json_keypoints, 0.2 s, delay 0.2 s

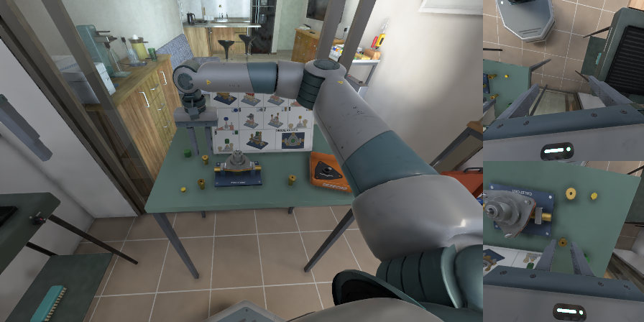R 641 -87 62, 0 0 -100, 33 94 0, 37. L 542 316 236, 0 0 -100, 0 100 0, 128. Camera 133 -30 468, 68 -28 -68, -38 -93 0
{"right": {"points": [641.0, -87.2, 182.0, 631.2, -114.4, 62.0, 650.0, -60.1, 61.9]}, "left": {"points": [542.5, 315.8, 355.5, 542.3, 389.9, 235.5, 542.3, 241.9, 235.5]}}

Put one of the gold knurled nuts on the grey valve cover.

{"right": {"points": [640.2, -88.8, 178.0, 630.5, -115.9, 58.0, 649.3, -61.6, 58.0]}, "left": {"points": [542.7, 315.5, 355.4, 542.6, 389.6, 235.5, 542.6, 241.6, 235.3]}}
